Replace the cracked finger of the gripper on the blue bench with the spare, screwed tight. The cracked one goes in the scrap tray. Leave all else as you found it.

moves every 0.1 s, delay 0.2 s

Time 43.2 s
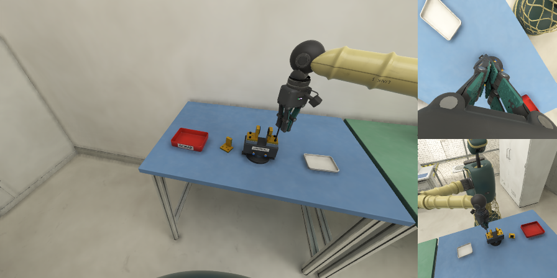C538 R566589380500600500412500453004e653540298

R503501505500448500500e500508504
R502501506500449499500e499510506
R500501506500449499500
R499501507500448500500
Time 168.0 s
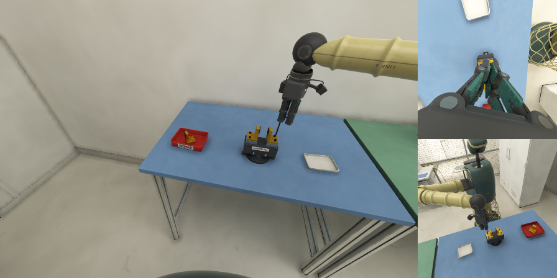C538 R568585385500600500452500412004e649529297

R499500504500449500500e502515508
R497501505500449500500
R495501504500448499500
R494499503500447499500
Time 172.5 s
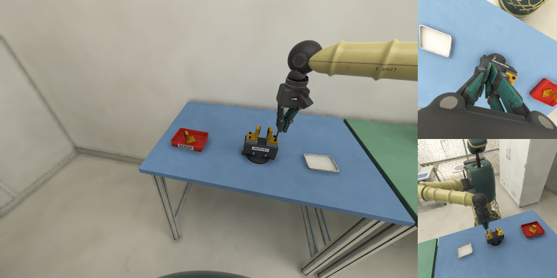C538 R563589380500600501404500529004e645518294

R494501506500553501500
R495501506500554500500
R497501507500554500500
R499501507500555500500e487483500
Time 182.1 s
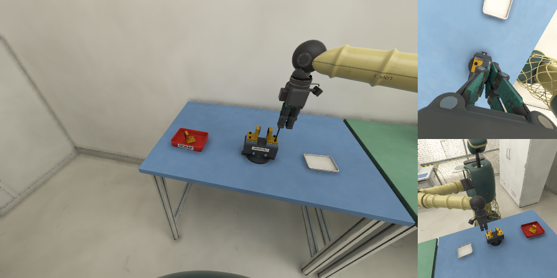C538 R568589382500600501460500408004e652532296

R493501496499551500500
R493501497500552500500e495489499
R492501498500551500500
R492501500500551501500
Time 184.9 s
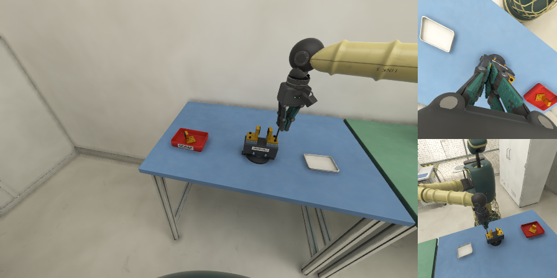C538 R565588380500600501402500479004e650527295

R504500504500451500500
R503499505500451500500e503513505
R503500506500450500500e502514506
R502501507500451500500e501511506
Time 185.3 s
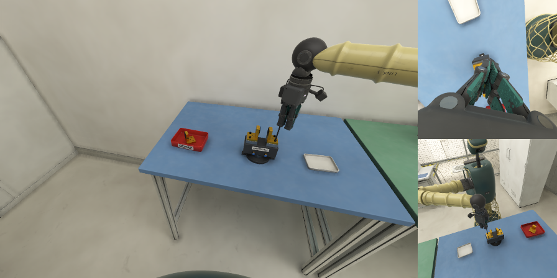C538 R567587381500600500443500418004e651532296

R500500507500450500500e500510507
R499499506500449499500
R497500506500448499500
R496500506500449500500
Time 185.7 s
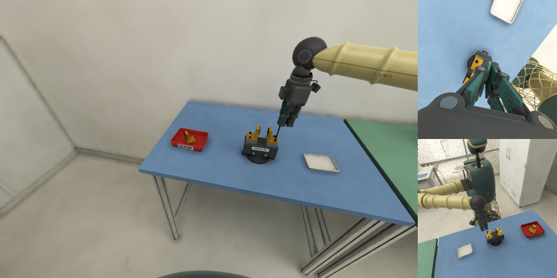C538 R568588384500600500514500401004e651536299

R496501505500457500500
R498501503500476500500
R499502501500494500500
R499504499501504500500
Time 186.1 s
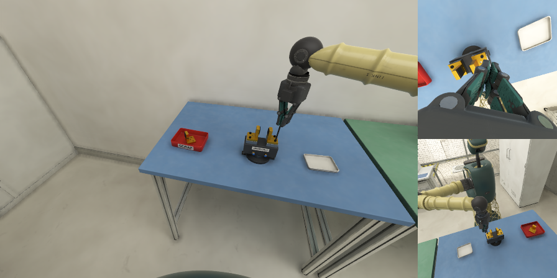C538 R567588387500600500573500431004e651539301

R500505499501507500500
R500502499500504500500
hold
hold
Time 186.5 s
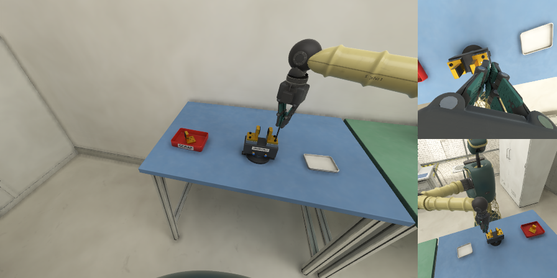C538 R567589387500600500570500428004e651539301

R501501497500522500500e502501498
R503501495500543500500
R503502493500551501500
R502501493500551500500
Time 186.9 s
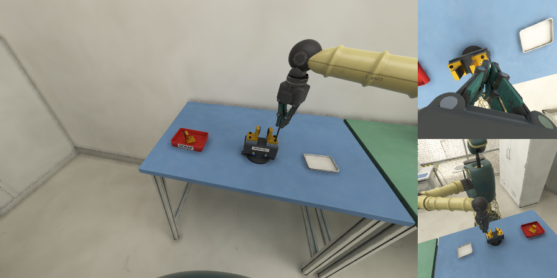C538 R567590386500600500553500415004e652538300

R500501493499551500500
R498501493499552500500e499491495
R497501493500551500500e499493496
R496501494500551500500
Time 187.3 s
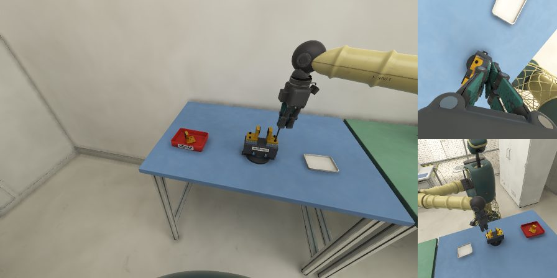C538 R568590383500600500478500402004e652534297

R495501495500551500500
R493501496500552500500
R493501497500551500500
R493501499500551500500e494489500
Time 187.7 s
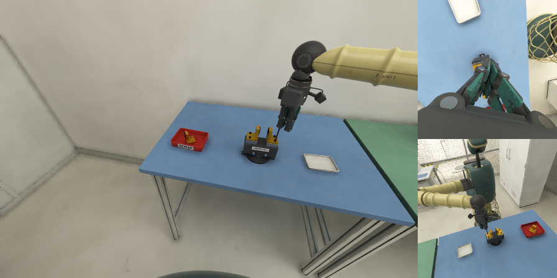C538 R566589380500600500417500445004e651529295

R492501500500551500500
R492501501500551501500
R493501502500551501500
R493501504500552500500
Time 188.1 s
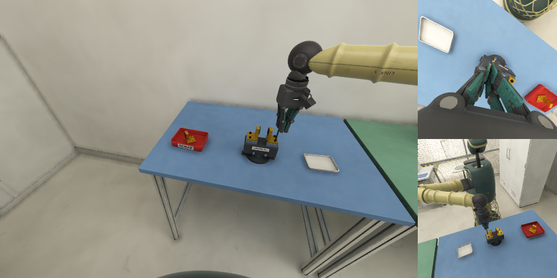C538 R563589380500600500402500519004e647523295

R494501505500553500500e488485503
R495501506500554500500e489486502
R496501507500554500500e488484501
R498501507501554500500e487482500
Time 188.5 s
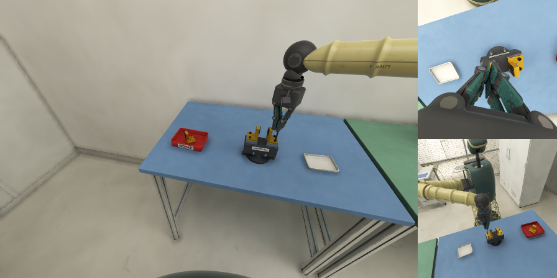C538 R561589381500600500444500583004e643516296

R499501508501555500500e487481499
R500499507500545500500
R500495503500522500500
R500493499501495500500
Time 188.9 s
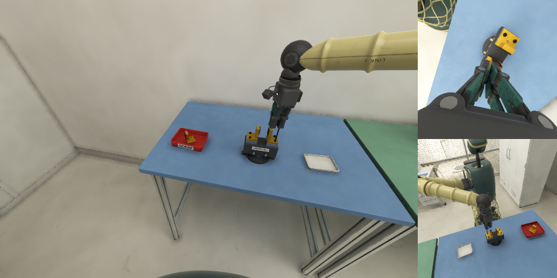C538 R560590385500600500521500598004e637508296

R499495495501468500500
R500499493500451500500
R501500493500446499500e514520502
R502500493500446500500e514521501
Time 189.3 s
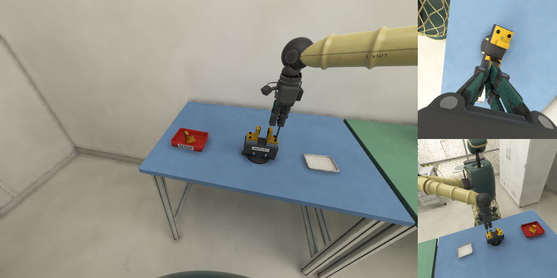C538 R560588384500600500500500600004e640511295

R503500493500447500500e513519500
R504500494500448500500e512518500
R505499496500448500500e510517500
R506500497499448499500e509516500
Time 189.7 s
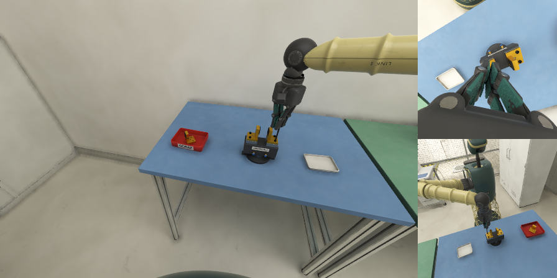C538 R561588381500600501428499569004e645519295

R507500499500448499500e509517501
R506500500500448500500
R506500501500449500500
R506500502500450500500
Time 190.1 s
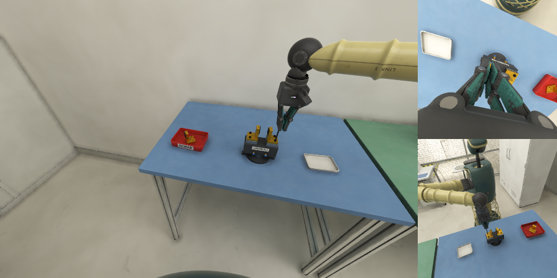C538 R564588380500600501400500499004e650526295

R505500503500450500500
R505500504500450499500
R505500505500450499500e503513505
R502500506500450500500e502514506
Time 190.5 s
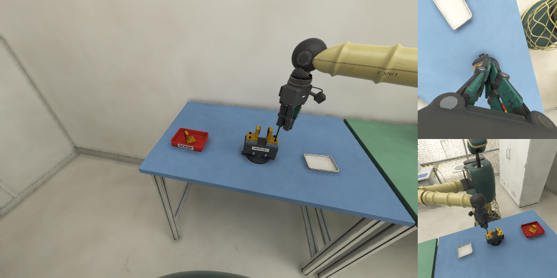C538 R567588381500600500428500430004e651531295

R501500506499451500500e500511507
R500500507500450499500e499509507
R499499507500449499500e499509507
R498500506500448500500
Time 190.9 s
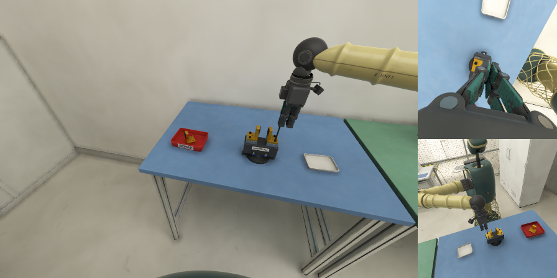C538 R568588383500600500494500400004e652536298

R496500506500449500500
R496501505500457500500
R497501503500476500500
R499503501500494500500
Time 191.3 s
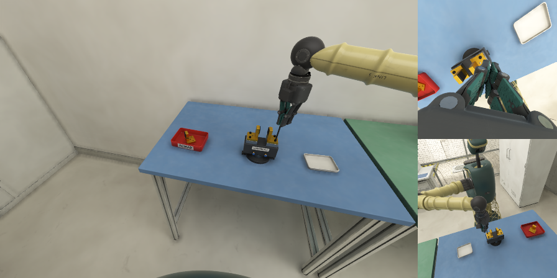C538 R567588386500600500565500424004e651539301

R500504499500504500500
R500504499500506500500
R500502499500504500500
hold
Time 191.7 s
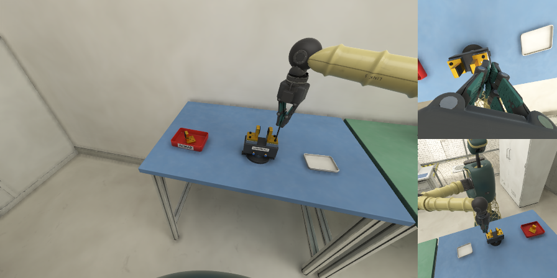C538 R567589387500600500571500430004e651540301

hold
R501501498500521500500
R503501495500543500500e502496495
R502501493500551500500
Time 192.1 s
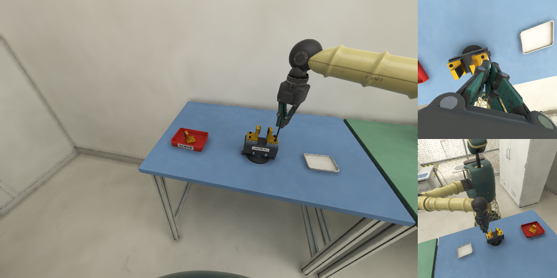C538 R567589386500600500567500426004e651539301

R501501493500551500500
R500501493500551500500
R498501493499552500500
R497501493499552500500e499492496
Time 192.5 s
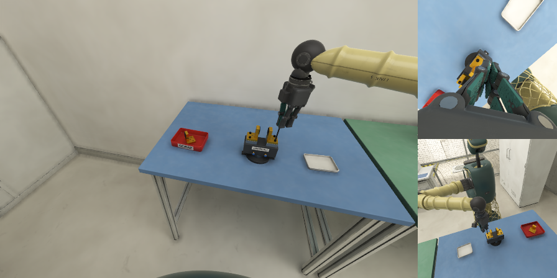C538 R568589384500600501498501400004e652536297

R495501494500551500500e499492497
R495501495500551500500e498490497
R494501496500551500500e496488498
R493501497500551500500e495488498
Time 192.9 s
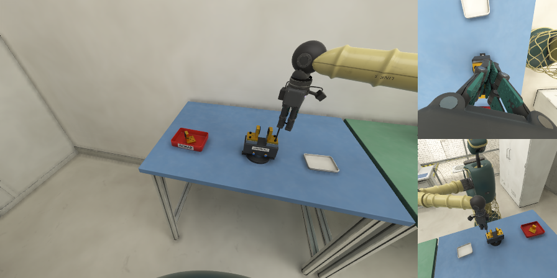C538 R567590381500600500429500430004e651532296

R492501498500551500500
R492501500500551500500
R492501501500551501500
R493501503500552501500
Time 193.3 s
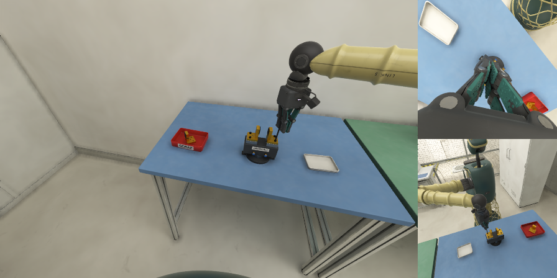C538 R564590380501600500400501499004e648525296

R493501504500552500500e491487502
R494501505500553500500
R495501506500553500500
R496501507501553500500
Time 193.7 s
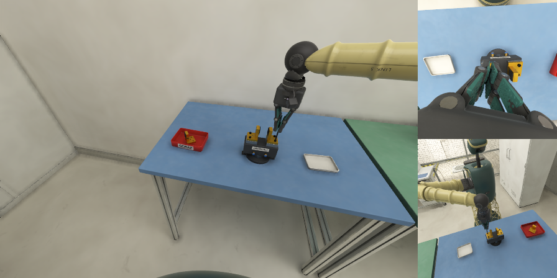C538 R561590381501600500428500570004e644519296

R498501507501554500500e488484500
R499501508500556500500e489484500
R501499507500545500500e490486499
R500495503500522500500
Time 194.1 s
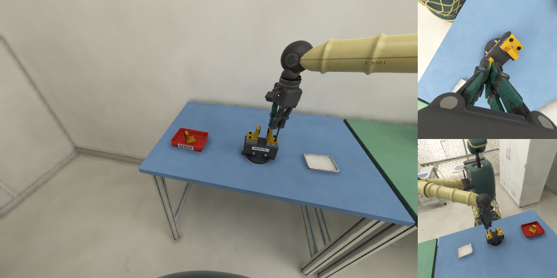C538 R560590384500600500501500600004e639511296

R500493499501494499500
R499494495501467500500
R499499493500451500500
R501501493500446500500
